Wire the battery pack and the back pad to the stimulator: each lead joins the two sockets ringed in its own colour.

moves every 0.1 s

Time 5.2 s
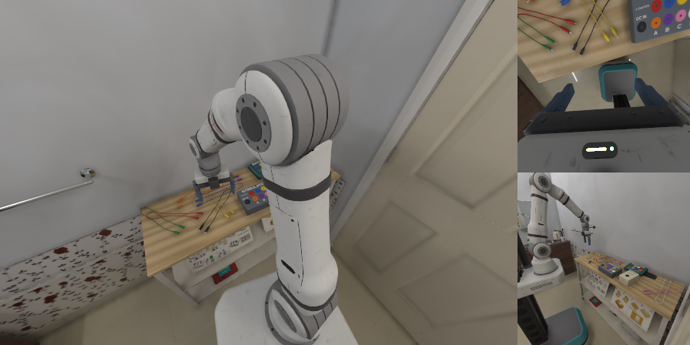C542 R460629354500600500595500531110e507518292 E482543

R500500500500500500460
R500502503500498499460
R500506508499495497460
R500510516498490495460
R500514524497486493460
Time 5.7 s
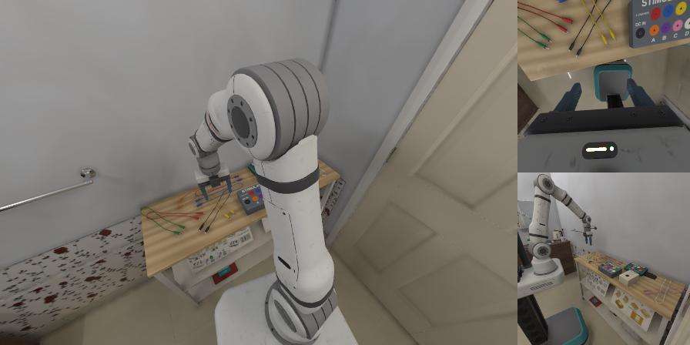C542 R460632358505600499592496540078e504520297 E482543

R501517529497484492460
R502518533497483491460
R502518534497482491463
R501517534497482491500
R501517534497483492500
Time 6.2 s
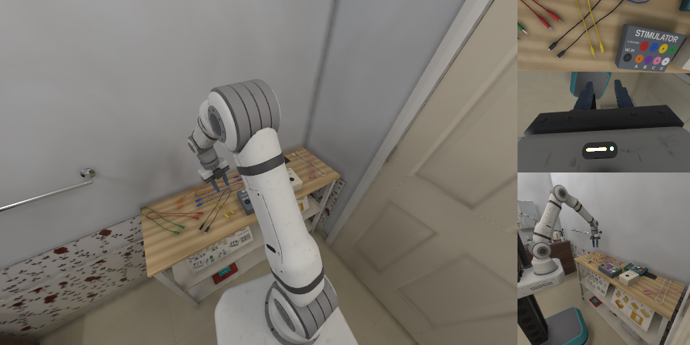C542 R461641375522598496573486567033e493530313 E482543

R502517534497483492500
R502517535497483491500
R502517535497483491500
R502518535497482491500
R502517534497482492500
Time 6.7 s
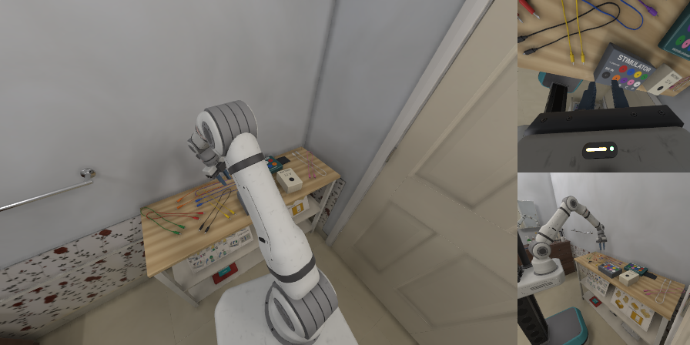C542 R462650394538593499546482587027e484543328 E482543

R502517534497483492500
R502517534497483491500
R502518534497483491500
R502519534497482491500
R502519533497482492500
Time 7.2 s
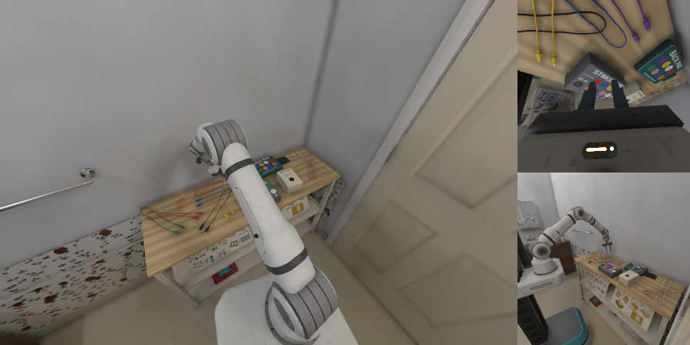C542 R463659412551586507514483598027e477559340 E482543

R502519533497482492500
R502520533498483492500
R502521532498483491500
R502523531497482491500
R502524530497482491500
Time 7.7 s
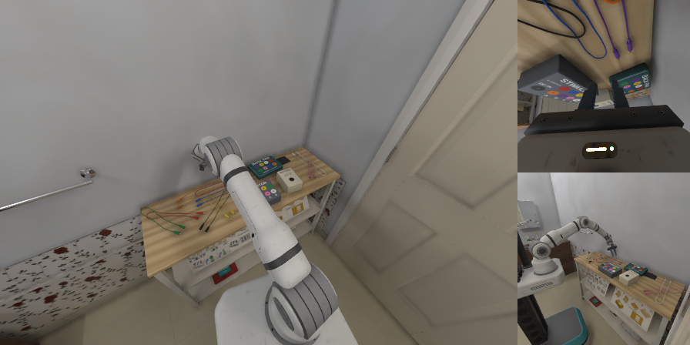C542 R464671428559578520481490598027e473577348 E482543

R502525527497482492500
R502526522497483492500
R502523515498484492500
R501519508498486493500
R499512503499491496500
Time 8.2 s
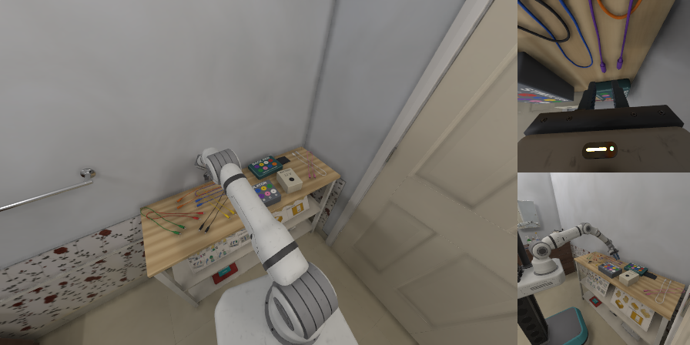C542 R465682437562571533454500589027e471590352 E482543

hold
R500501500500499500500
hold
hold
R506508503
R514521507500499500500
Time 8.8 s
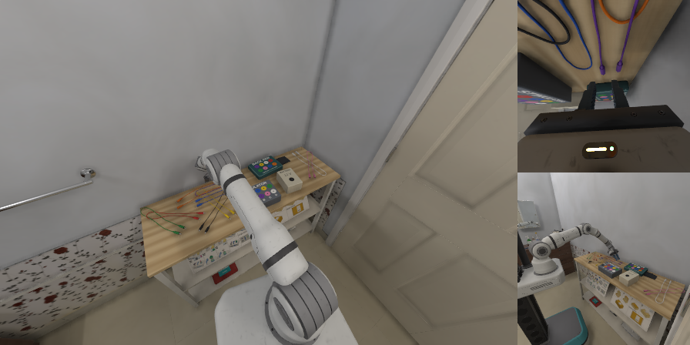C542 R465684438562571534452500588027e471591352 E482543

R517527509
R514523508
R508515504
R504509502
R501505500
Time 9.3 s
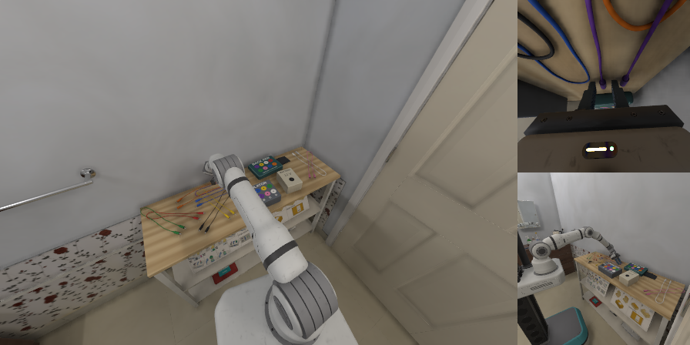C542 R471694441562571534451500587027e473598355 E482543

hold
R500503500500500500473
hold
hold
hold
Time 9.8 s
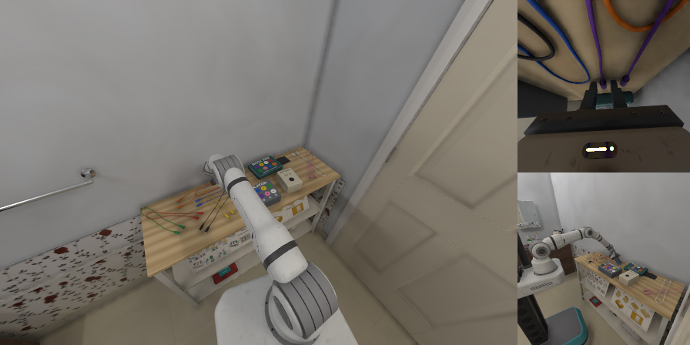C542 R471694441562570535451500587019e473599356 E482543

hold
hold
hold
hold
R501498500499501504500
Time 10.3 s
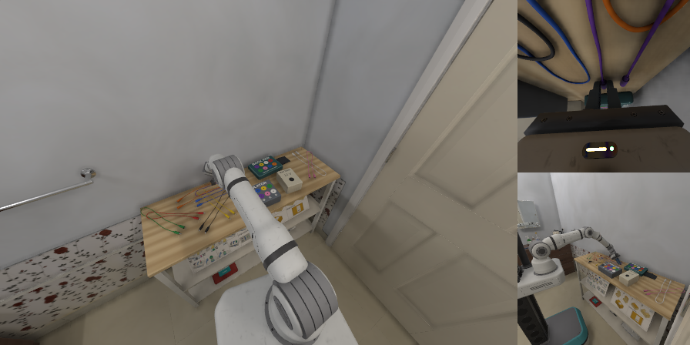C542 R471694441562571535451500587011e473599356 E482543

R501492500499503508500
R502482498498505512500
R502475495497506516500
R505471493497506518500
R507471491497506518500
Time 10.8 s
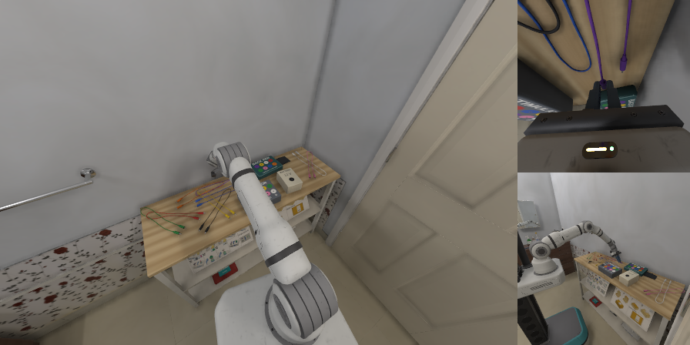C542 R472685439547584528459493591011e480583355 E482543

R509472488497507518500
R510474486497507518500
R513476483497507518500
R514478481497507518500
R515480480497506518500
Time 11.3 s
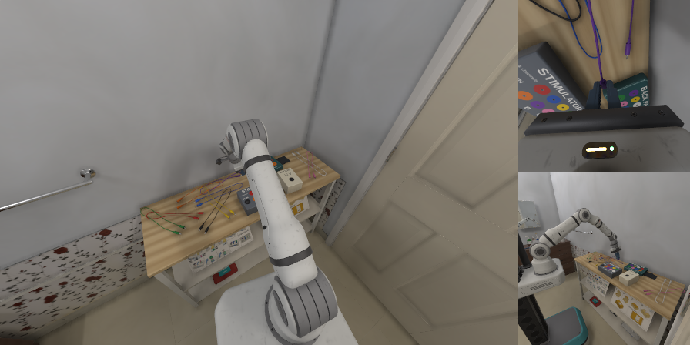C542 R478672431520596519475486596010e493561350 E482543

R516482479497506518500
R517484478497506518500
R518486477497507518500
R518489477497507518500
R518491476497506518500
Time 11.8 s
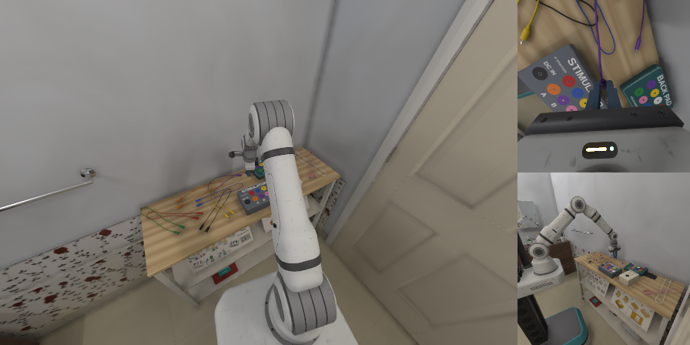C542 R487664420490598515491484598010e508546342 E482543

R518493475497506519500
R519495475496506519500
R519497475496507518500
R519500475497506518500
R518504475497506518500
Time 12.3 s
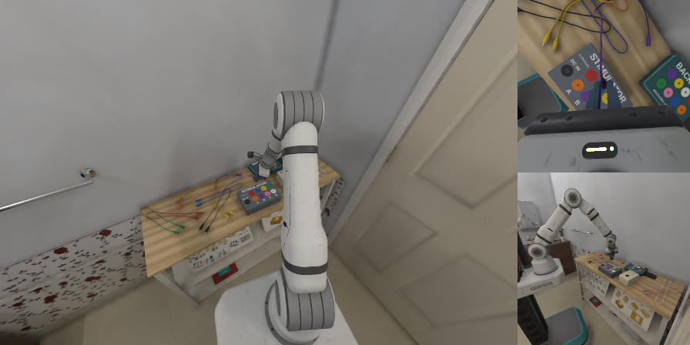C542 R497662406460591512506489599010e522540337 E482543

R518508477497506518500
R515513481497507518500
R511516485498507518500
R507516491498506516500
R503514496498504513500
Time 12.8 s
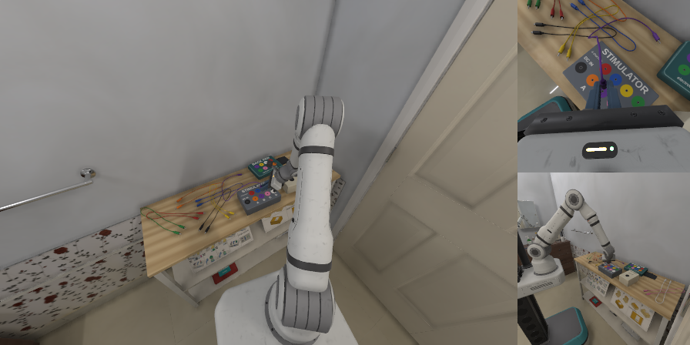C542 R503669397435575515520498598010e534545342 E482543

R501508499499502507500
hold
hold
hold
hold
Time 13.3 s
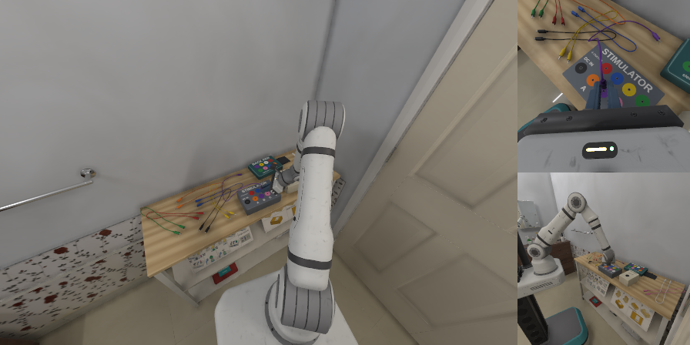C542 R504671397431571516522500598010e536548344 E482543

R501507498
R501514496
R501515497
R500510499
R500505500
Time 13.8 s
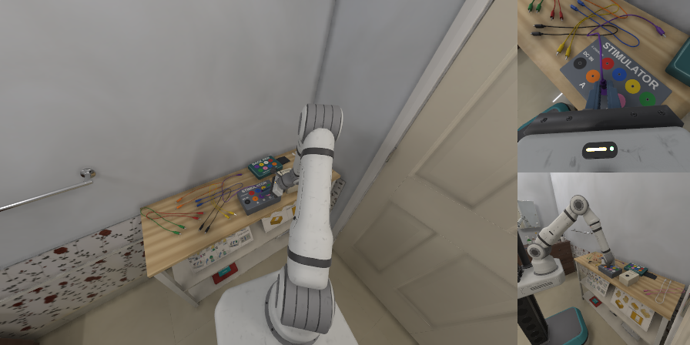C542 R504676396431571515522500598010e537551347 E482543

R499503500
R499505500
R500505500
R500504500
hold
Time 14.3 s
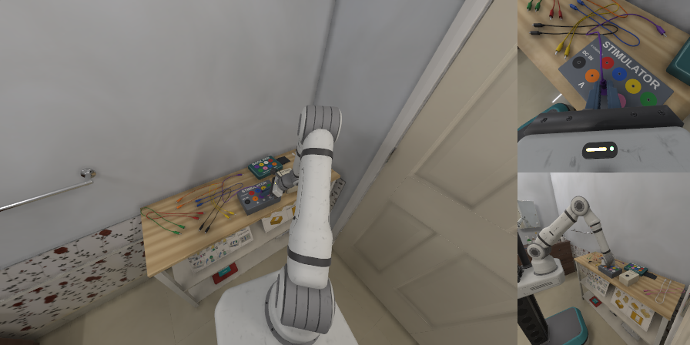C542 R504677396431570516522500598010e537552348 E482543

hold
hold
R500505500
R500509500
R500512500
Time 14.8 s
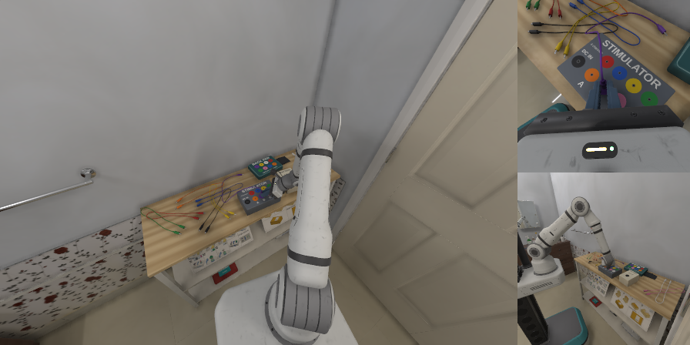C542 R504679397430570516522500598010e537554349 E482543

R500514500
R500511500
hold
R500507500
R500504500
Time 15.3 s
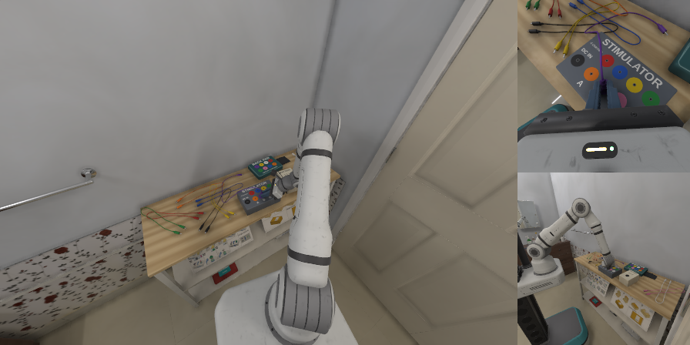C542 R504680397430569516522500598011e538555350 E482543

R500503500
hold
hold
hold
R500503500499500499510
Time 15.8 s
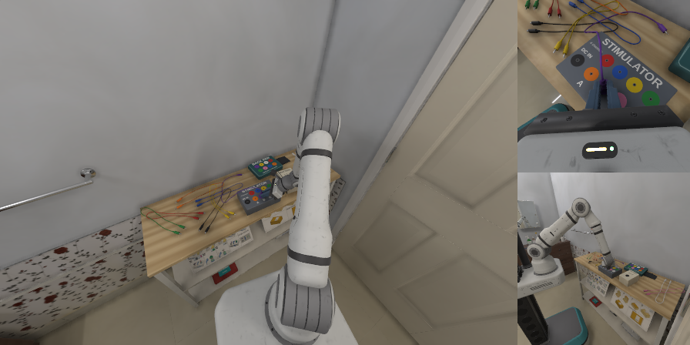C542 R504680396430570516522500598011e538554350 E482543

R500503500499500499509
hold
hold
R503497498501499498500
R508491498502498495500
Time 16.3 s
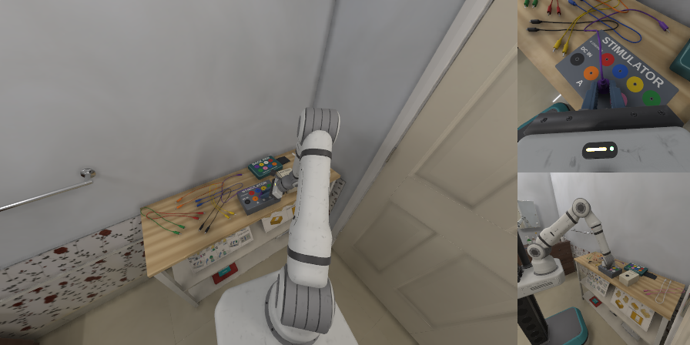C542 R504680396431571515522500598020e537554349 E482543

R513483497503496491500
R516475496504494486500
R516471495505492483522
R513468496506492482500
R506471501506491483500
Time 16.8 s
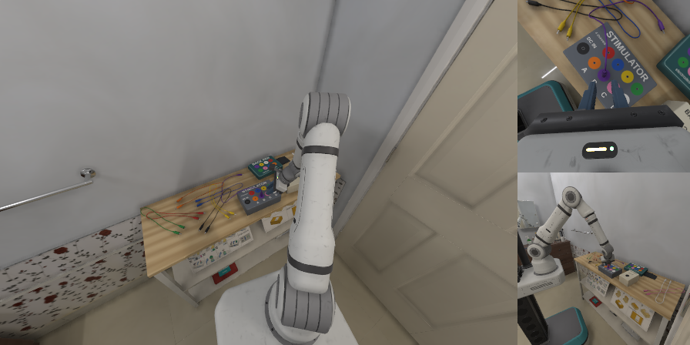C542 R511668394449585515509488599031e534540336 E482543

R497477510505491483500
R489484519505492483500
R483489525505492482500
R479491529505492482500
R476493532506492483500
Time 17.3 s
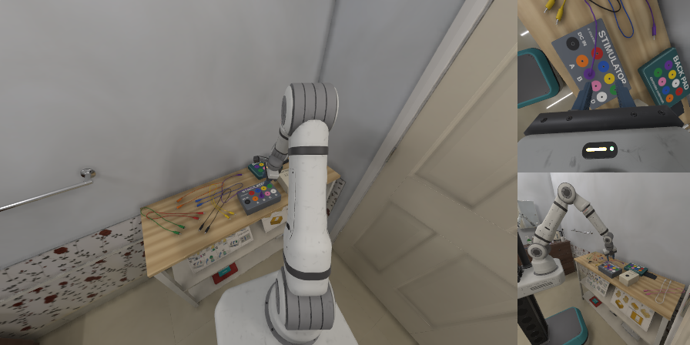C542 R507659402472595517491480598042e522535331 E482543

R474495534506492483500
R473496535506492483500
R472497536505492483500
R472498537505492483500
R472499536506492483500
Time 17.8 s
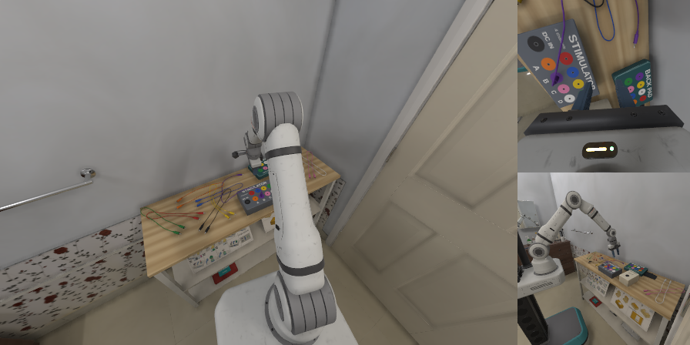C542 R492657423501597524468477592042e507542338 E482543

R473499536506491482500
R473500535506491482500
R474501534506492483500
R475504532506492483500
R477506530506492483500
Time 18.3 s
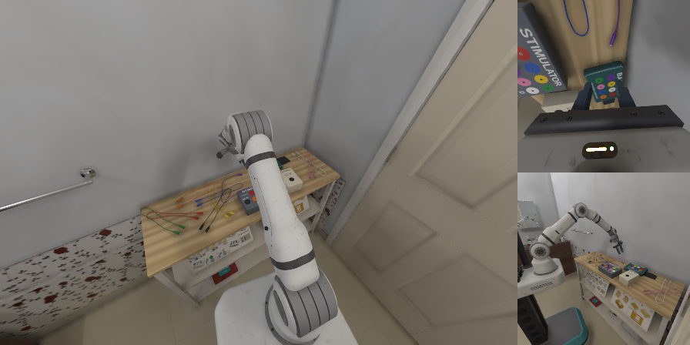C542 R479657439524591534450481584042e492557346 E482543

R480510526506491483500
R484515521506491483500
R488519515506492483500
R491523511506492483500
R494524507506492484500
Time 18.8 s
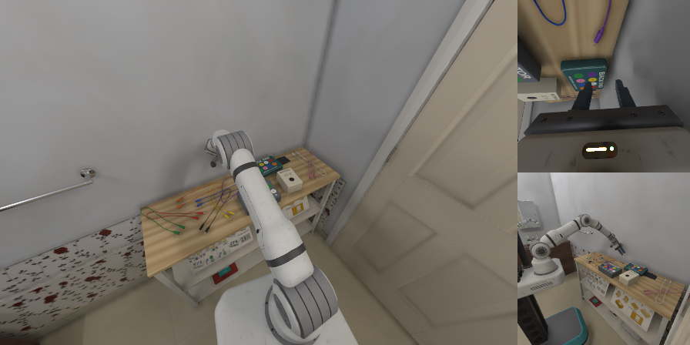C542 R470666451546574549432493573042e480575351 E482543

R497523504505493486500
R499517501504495491500
R500508500502498496500
hold
hold
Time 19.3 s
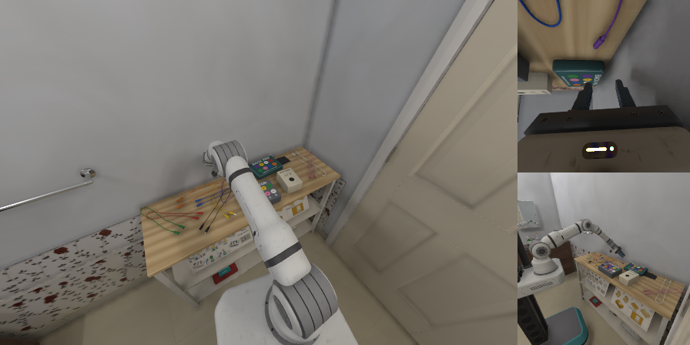C542 R469673452552564556427500568042e476582353 E482543

hold
R500510500496499503500
R501520500493499506500
R501527501
R500528500498500502500
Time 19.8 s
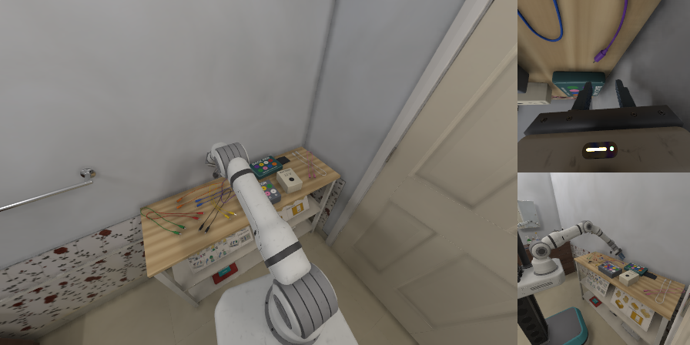C542 R469679452548570552426500568042e477585354 E482543

R499530499
R500527500
R501523500
R500518500
R500512500
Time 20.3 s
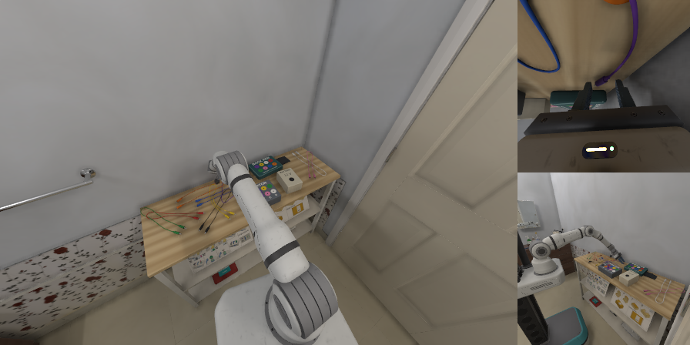C542 R469693452548571552426500567042e476595357 E482543

R500508499
R500503500
hold
hold
R500503500500500500460
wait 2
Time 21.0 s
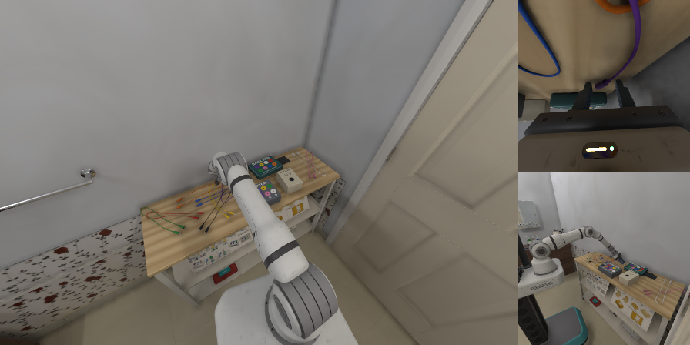C542 R469694453548570553426500567041e476597357 E482543

hold
hold
hold
hold
hold
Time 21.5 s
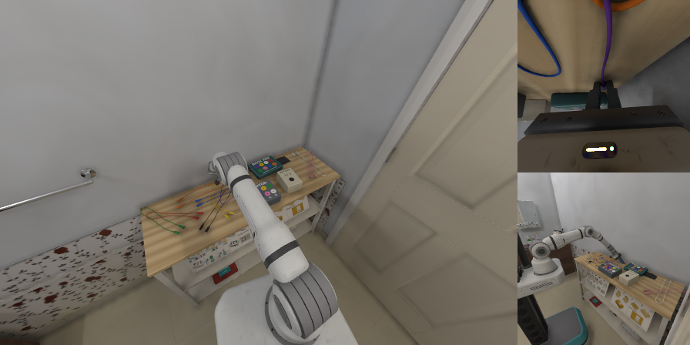C542 R469694452548570552426500568011e476596357 E482543

hold
hold
R502491495
R504480490499500501500
R503477491500502503500
R502485495500505506500
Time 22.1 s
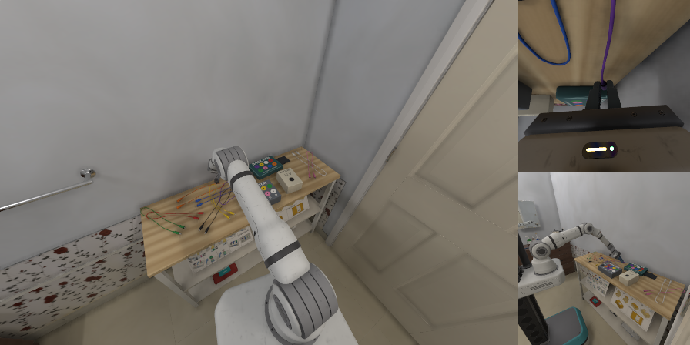C542 R470688450547572552427498568010e477588355 E482543

R501489498499508510500
R502487497499510514500
R503482496500511516500
R504482496500512516500
R504482497499512515500
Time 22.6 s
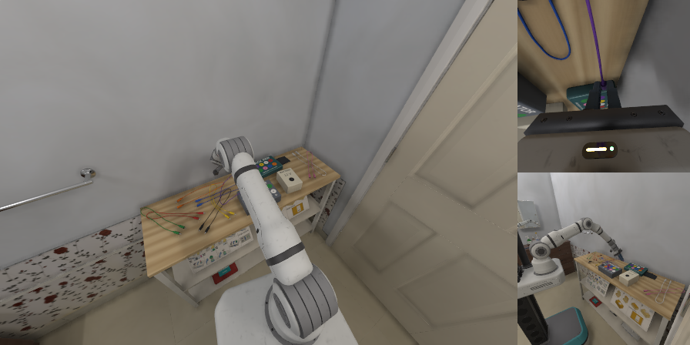C542 R471681448537582544442483580010e482578354 E482543

R505482498499511515500
R506482499500511516500
R507482500500511516500
R508483500499512516500
R509484501499512516500
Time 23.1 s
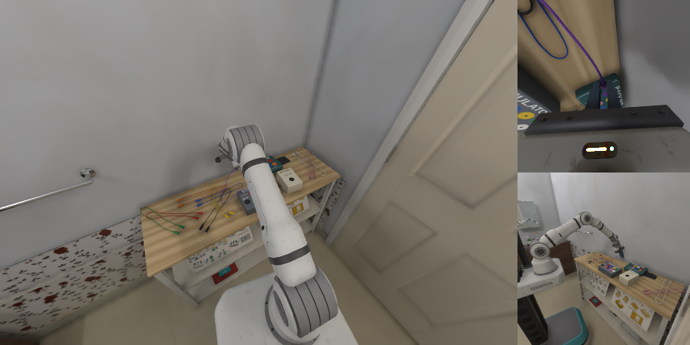C542 R474672447521590538467470589010e490568353 E482543

R510484503500511516500
R510485504500511515500
R512486506499511515500
R513489506499511516500
R514490508500511516500
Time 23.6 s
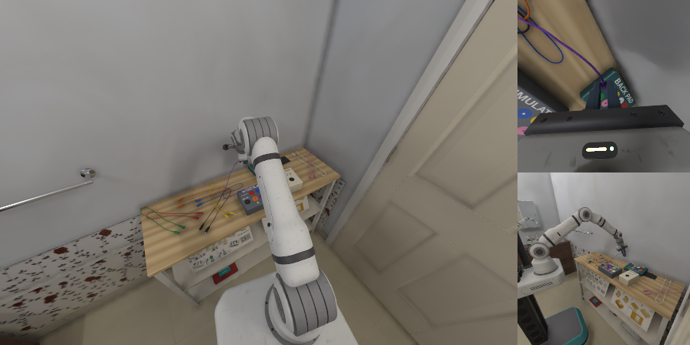C542 R480665449502594535495466594010e500562352 E482543

R514492508500512516500
R514494509500512515500
R515496511500511515500
R515498511500511516500
R515501511499511516500
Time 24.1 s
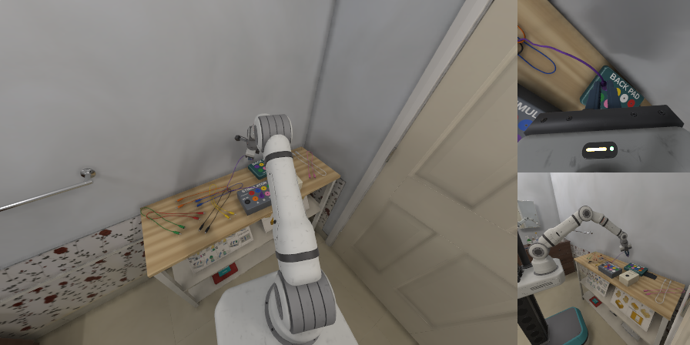C542 R488662455483592536524468592010e510561354 E482543

R514504511499511516500
R513506511500512516500
R512509510500512516500
R512510510500511516500
R510513509500511516500
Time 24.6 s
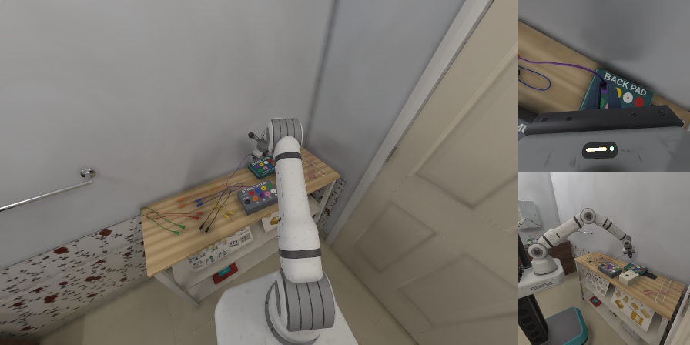C542 R494665460467586540548478585010e518566358 E482543

R508514507500512515500
R505515504500512515500
R503514503500511515500
R502512502500510514500
R501509501500508511500
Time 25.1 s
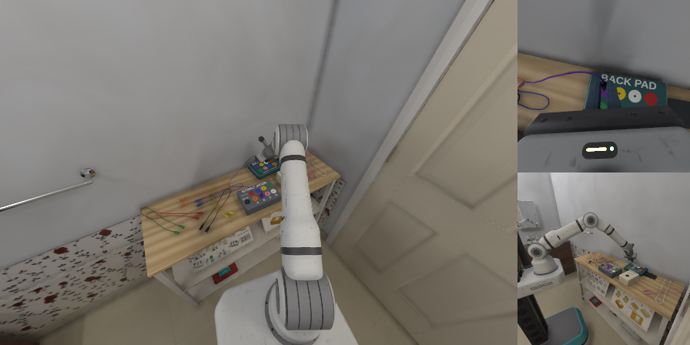C542 R497672463454575548568494573010e524572361 E482543

R500504500500505507500
hold
hold
hold
R500506498
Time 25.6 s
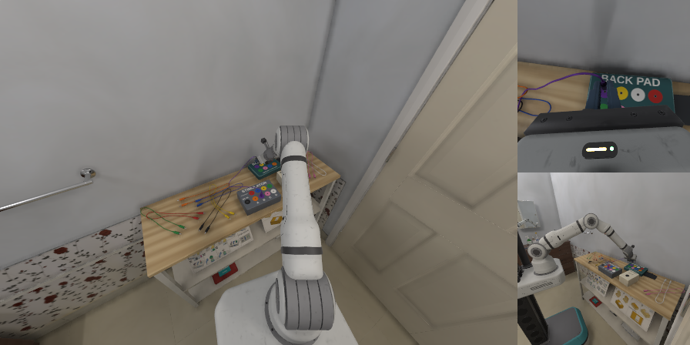C542 R497674463451571551572500569010e525573362 E482543

R501512498
R501513498
R501509500
R500505500
R499503500
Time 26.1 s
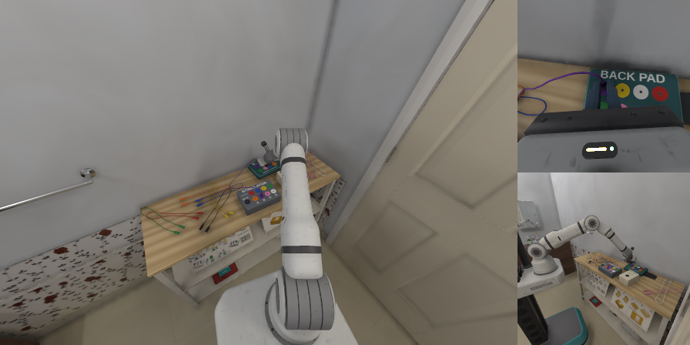C542 R497679462451571551572500569010e525576363 E482543

R499504500
R500505500
hold
hold
hold
hold
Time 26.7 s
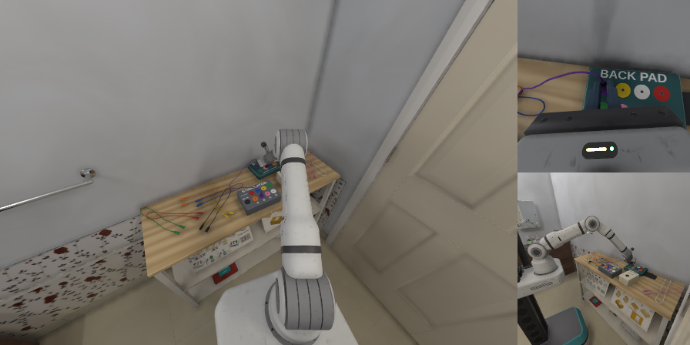C542 R497681462451571551572500569010e525577363 E482543

R500505499
R500509499
R500511499
R500513499
R500511499
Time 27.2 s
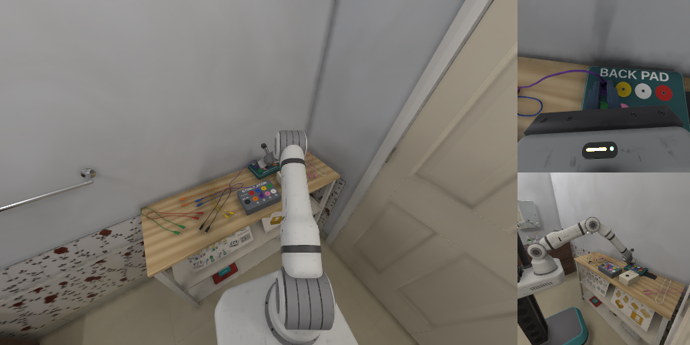C542 R497682463451570552572500569011e525579364 E482543

R500509499
R500506499
R500503499
hold
hold
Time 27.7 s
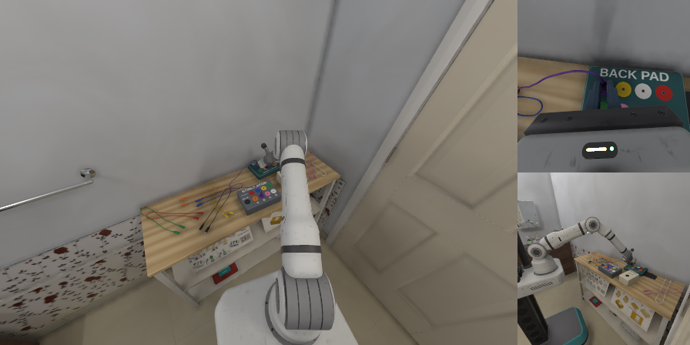C542 R497682463451570552572500569010e525578364 E482543

R500503499499500499510
hold
hold
hold
R501497499
